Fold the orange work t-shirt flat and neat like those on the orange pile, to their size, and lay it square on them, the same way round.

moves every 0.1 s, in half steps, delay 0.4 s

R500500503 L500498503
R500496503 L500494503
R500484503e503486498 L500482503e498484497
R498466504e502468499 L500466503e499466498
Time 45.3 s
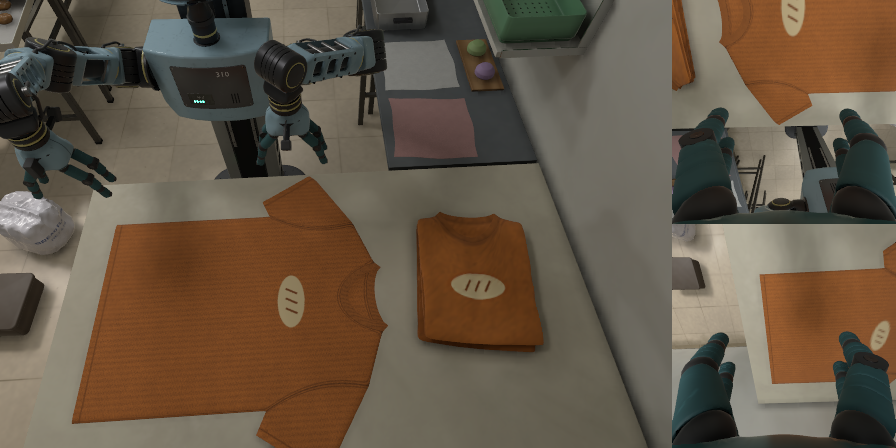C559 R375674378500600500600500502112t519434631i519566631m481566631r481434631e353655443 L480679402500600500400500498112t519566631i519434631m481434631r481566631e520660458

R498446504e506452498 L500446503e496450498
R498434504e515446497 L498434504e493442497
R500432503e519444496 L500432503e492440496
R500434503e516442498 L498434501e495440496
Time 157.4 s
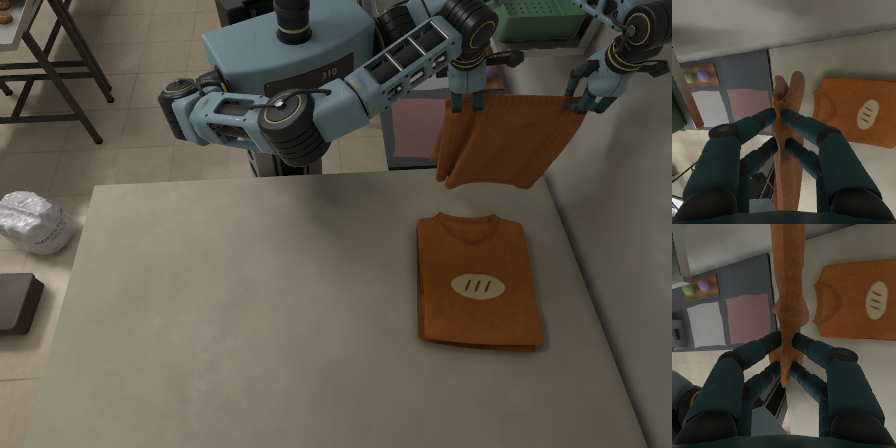C559 R568654415527593525495528404002t520494630i519512631m481510631r481492631e486628371 L623654412501596528495528404000t518502631i519486631m481489631r481507630e596618467

hold
hold
hold
hold
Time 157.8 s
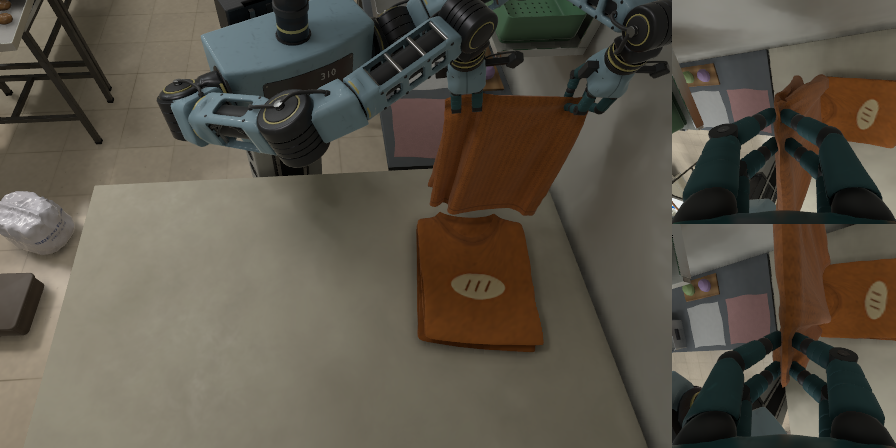C559 R568654415527593525495528404002t520494630i519512631m481510631r481492631e486628371 L623654412501596528495528404000t518502631i519486631m481489631r481507630e596618467

hold
hold
hold
hold
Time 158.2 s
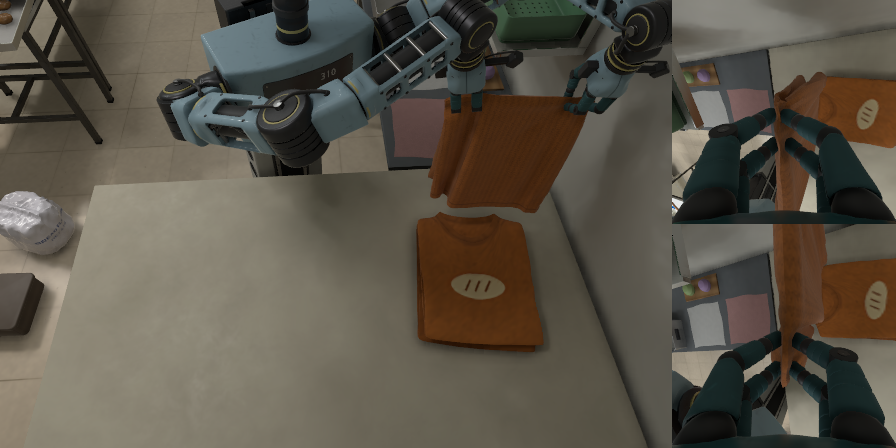C559 R568654415527593525495528404002t520494630i519512631m481510631r481492631e486628371 L623654412501596528495528404000t518502631i519486631m481489631r481507630e596618467

hold
hold
hold
hold
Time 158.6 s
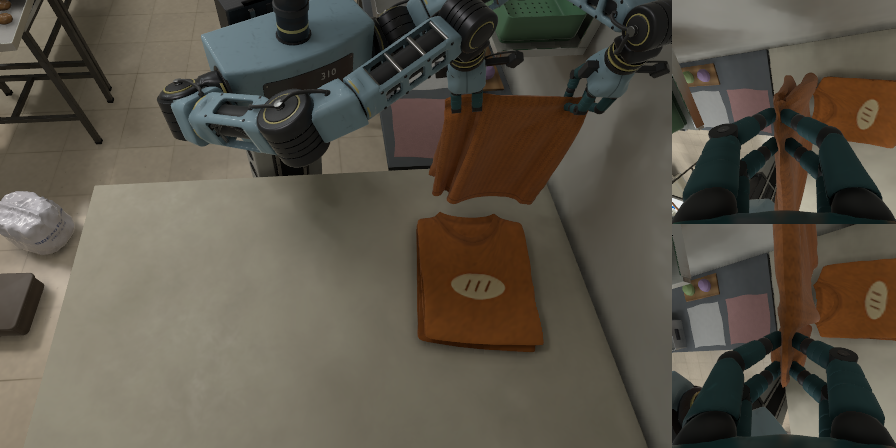C559 R568654415527593525495528404002t520494630i519512631m481510631r481492631e486628371 L623654412501596528495528404000t518502631i519486631m481489631r481507630e596618467

hold
hold
hold
hold
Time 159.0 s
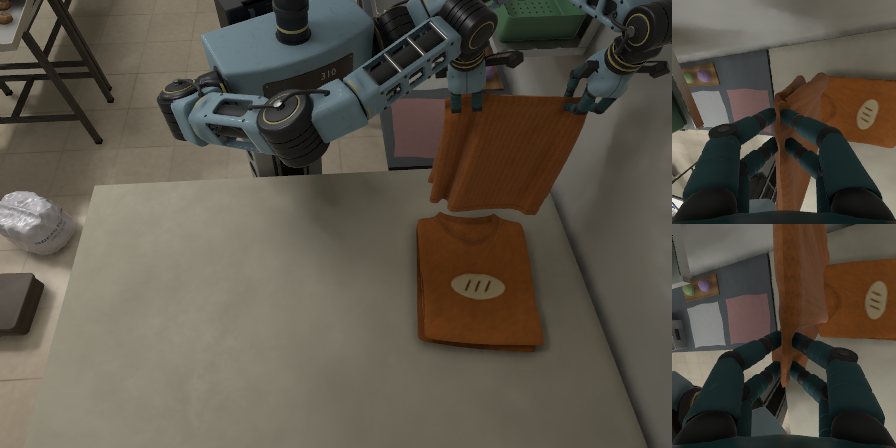C559 R568654415527593525495528404002t520494630i519512631m481510631r481492631e486628371 L623654412501596528495528404000t518502631i519486631m481489631r481507630e596618467

hold
hold
hold
hold
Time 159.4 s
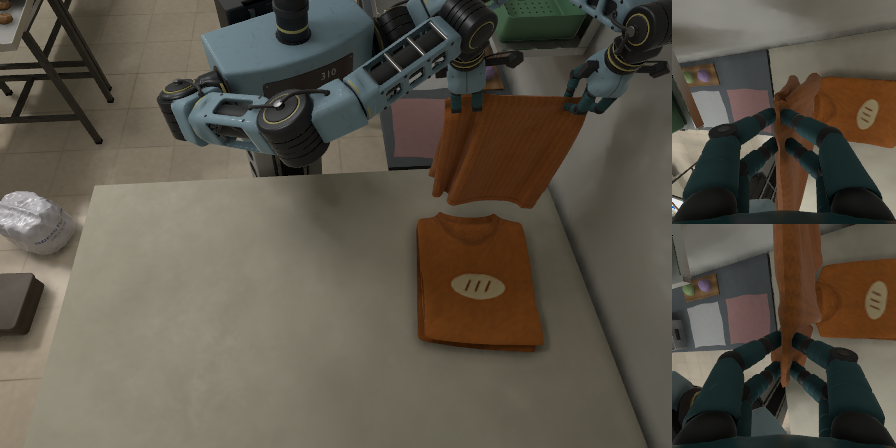C559 R568654415527593525495528404002t520494630i519512631m481510631r481492631e486628371 L623654412501596528495528404000t518502631i519486631m481489631r481507630e596618467

hold
hold
hold
hold
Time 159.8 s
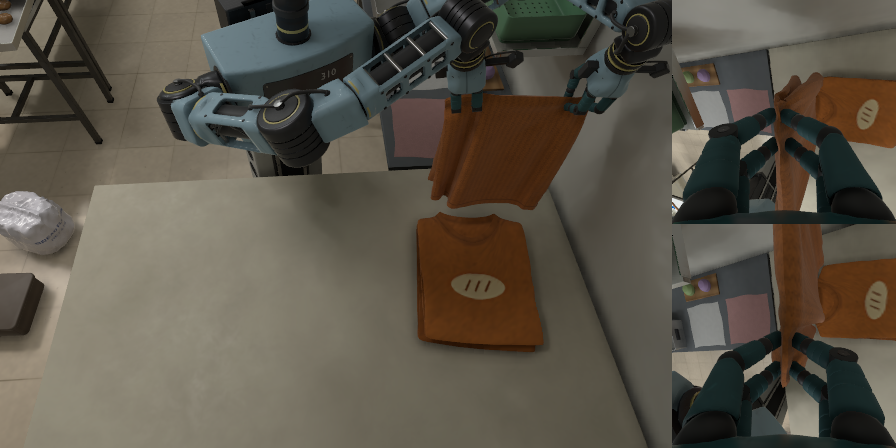C559 R568654415527593525495528404002t520494630i519512631m481510631r481492631e486628371 L623654412501596528495528404000t518502631i519486631m481489631r481507630e596618467

hold
hold
hold
hold
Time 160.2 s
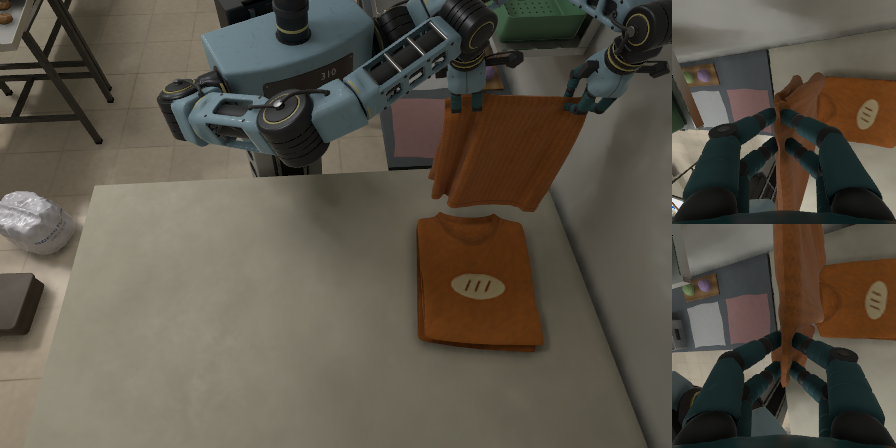C559 R568654415527593525495528404002t520494630i519512631m481510631r481492631e486628371 L623654412501596528495528404000t518502631i519486631m481489631r481507630e596618467

hold
hold
hold
hold
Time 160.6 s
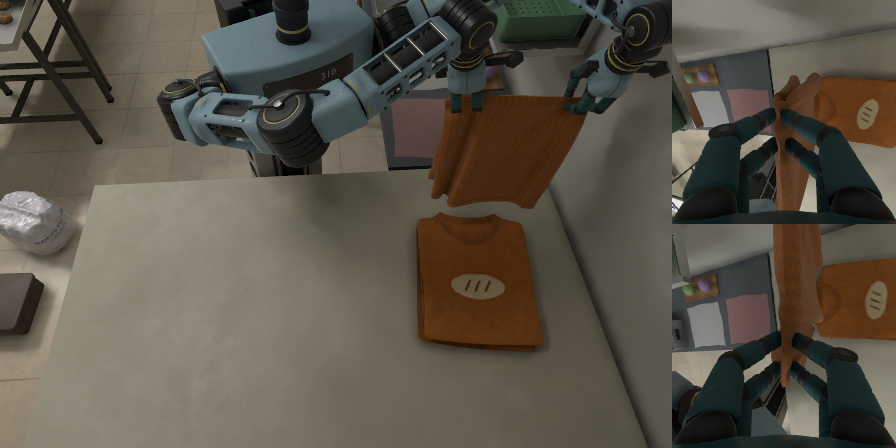C559 R568654415527593525495528404002t520494630i519512631m481510631r481492631e486628371 L623654412501596528495528404000t518502631i519486631m481489631r481507630e596618467

hold
hold
hold
hold
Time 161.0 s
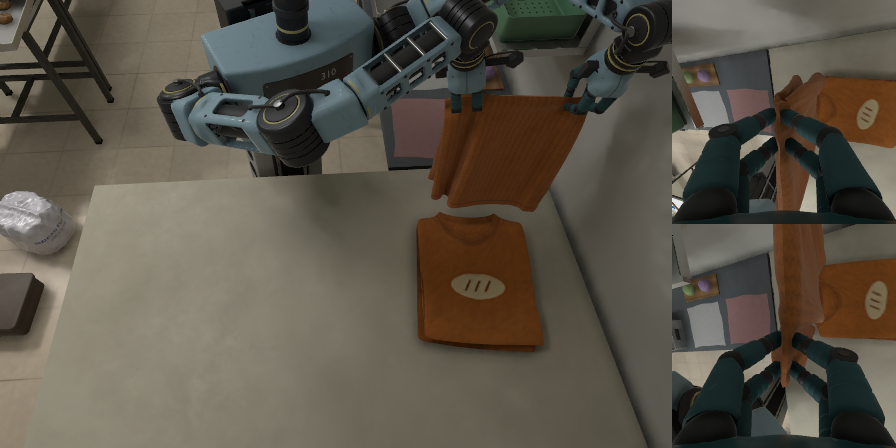C559 R568654415527593525495528404002t520494630i519512631m481510631r481492631e486628371 L623654412501596528495528404000t518502631i519486631m481489631r481507630e596618467

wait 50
R496502501501498502500 L496502501
R494508499504498502500 L494506499502500499500
R495512496506498505500 L495512496
R494516495509498506500 L494514495503500500500
R494518495510496507500 L493516493503500500500e507512490
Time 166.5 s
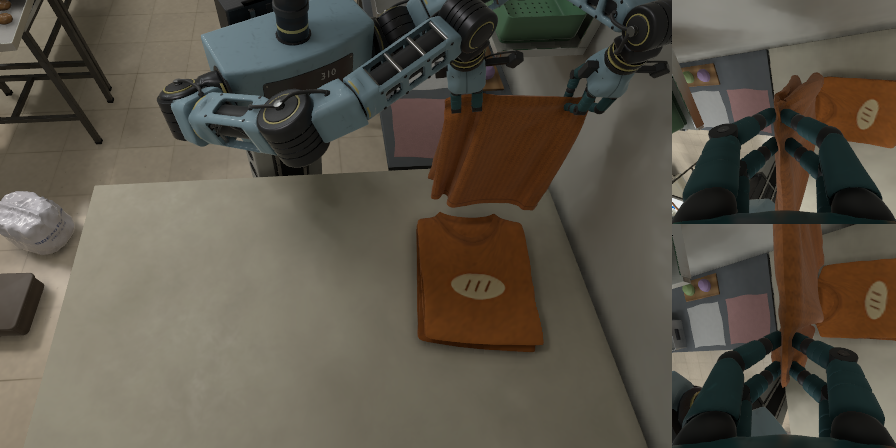C559 R568654415527593525495528404002t520494630i519512631m481510631r481492631e486628371 L623654412501596528495528404000t518502631i519486631m481489631r481507630e596618467

R494520495511496509500 L493518493503500500500e509516489
R493520493511496509500 L493520493504500499500
R493522493511496512500 L493522493
R493522493513496511500 L493522493504500499500
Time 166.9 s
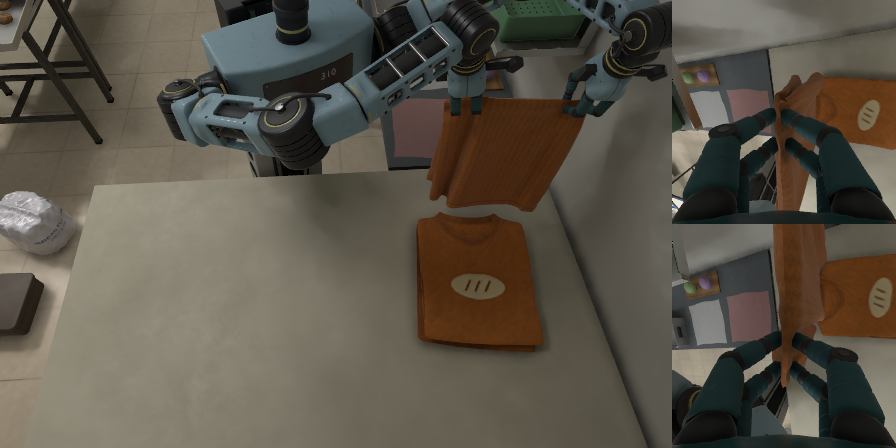C559 R567656414525593528495530405002t520494630i519512631m481510631r481492631e487629370 L622656412501596528495528404000t518502631i519486631m481489631r481507630e596618467

R493524493513494511500 L491522491
R494524492513496511500 L493522493503500498500
R493522493511494509500 L493522493
R493520493510496510500 L493520493503500498500
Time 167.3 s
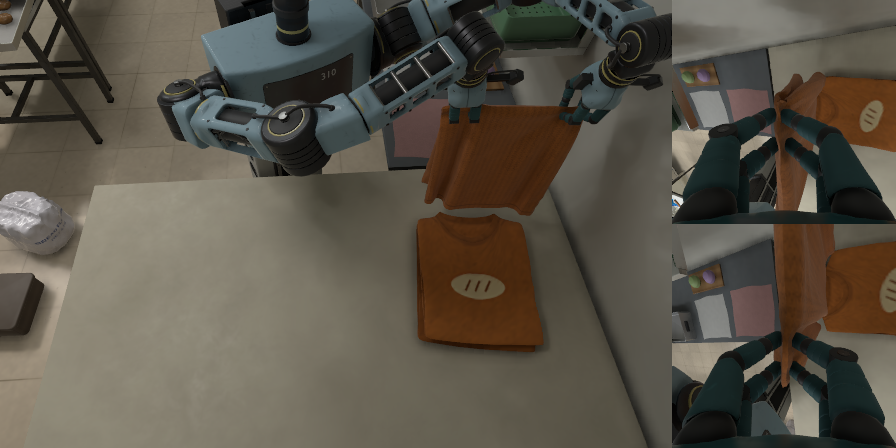C559 R567659413519592534495536407002t520494630i519512631m481510631r481492631e487632370 L622659410501595531494531405000t518502631i519486631m481489631r481507630e597620465

R494518495509496509500 L494518495503500500500
R494518495509496509500 L494516495503500500500
R495514496507498507500 L494512495
R495510496505498504500
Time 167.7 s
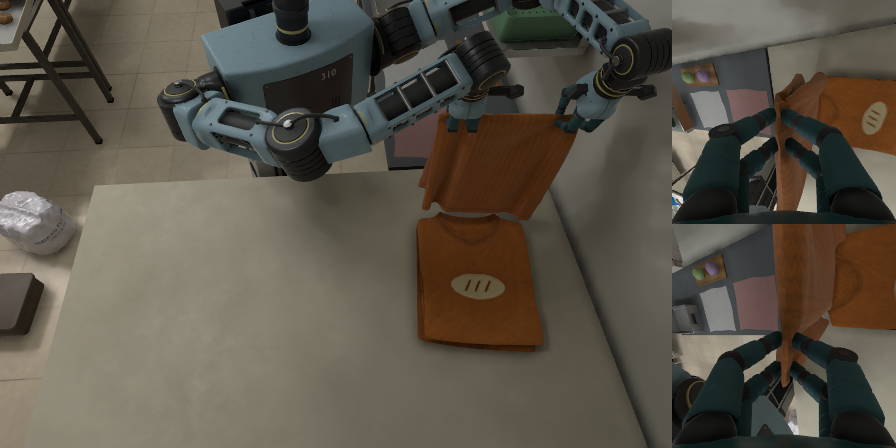C559 R566663412513590541495542409002t520494630i519512631m481510630r481492631e488636370 L621663409502595532494532406000t518502631i519486631m481489631r481507630e597621464

L494502499
hold
hold
hold
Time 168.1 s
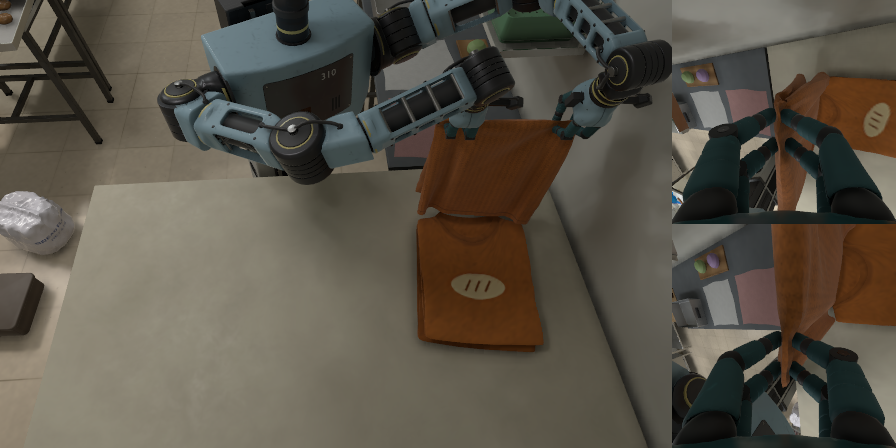C559 R566666411508589545494546411002t520494630i519512631m481510630r481492631e489638370 L621666408502594534494534406000t518502631i519486631m481489631r481507630e598621463

hold
L497498502502500499500
hold
L496498501
L496498501500500500500
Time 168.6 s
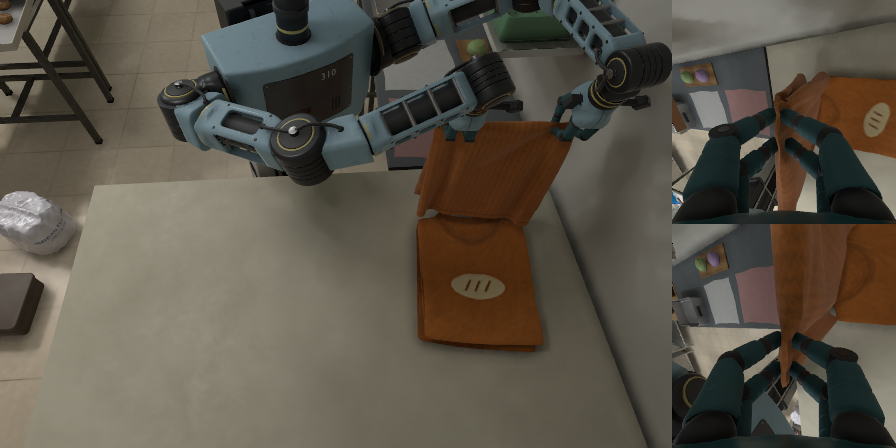C559 R566667411507588546494547412002t520494630i519512631m481510630r481492631e490639370 L621667408502594534494534406000t518502631i519486631m481489631r481507630e598621463

hold
hold
hold
hold
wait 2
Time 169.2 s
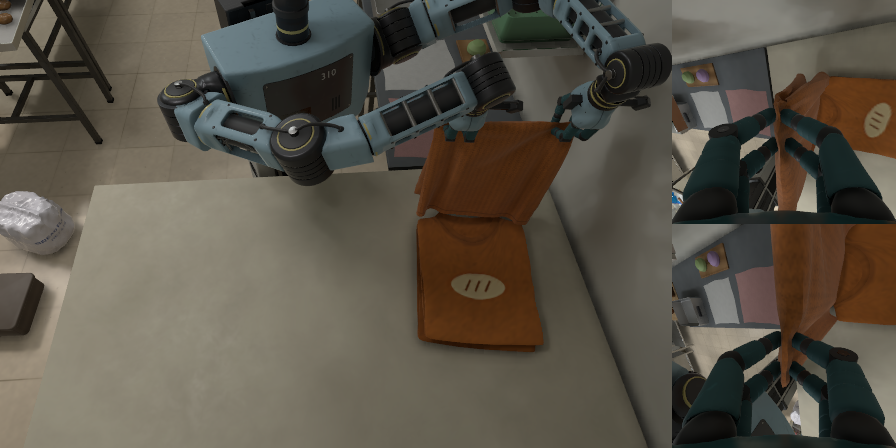C559 R566667411507588546494547412002t520494630i519512631m481510630r481492631e490639370 L620667408502594534494534406000t518502631i519486631m481489631r481507630e598621462

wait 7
R496506501501500502500 L497506500
R494514499 L496514498
R495522496501498502500 L497522495e508516494
R495524493501498502500 L495524493e509516491
R495522486500498503500 L496522488e508516487
R496522481495498503500 L496520481
R495520472492498503500 L496518473497500500500
R494520467490498503500 L494518467496500501500
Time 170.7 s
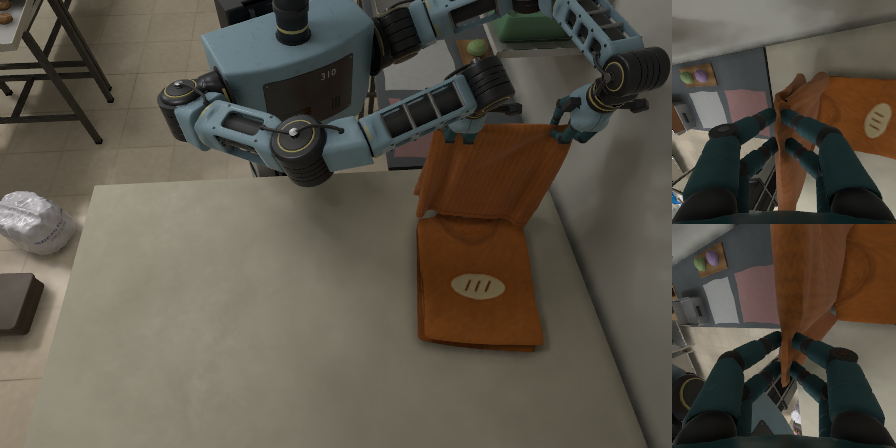C559 R566669411506588547494547412002t520494630i519512631m481510630r481492631e490640370 L620669407502594534494534406000t518502631i519486631m481489631r481507630e598622462

R493520466490498503500 L494520465494500499500
R493522466491498501500 L494522465494500499500
R494526465490500500500 L494526465494500499500
R494528465490500500500 L494528465494500499500
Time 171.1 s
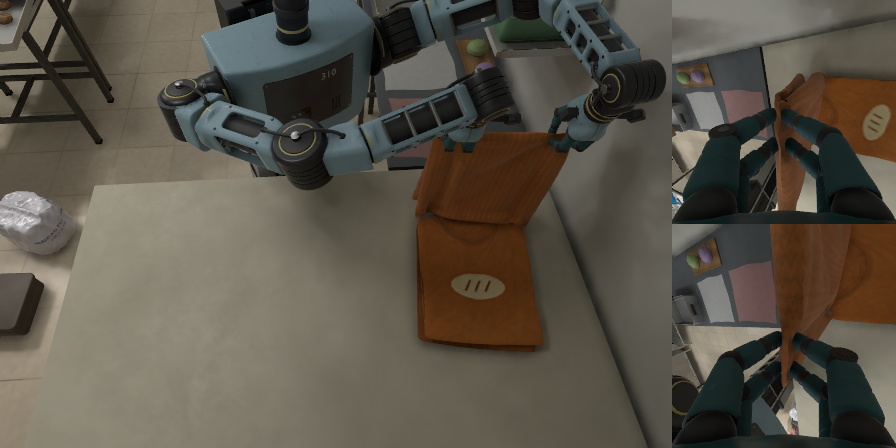C559 R566672408504589545494545411002t520494630i519512631m481510630r481492631e490641369 L620672405502594534494534406000t518502631i519486631m481489631r481507630e599624460

R494530465490500500500 L494530465493500500500
R494530465490498500500 L494530465493500500500
R494532465490500500500 L494530465493500500500
R494532465490500500500 L494532465493500500500e503520473
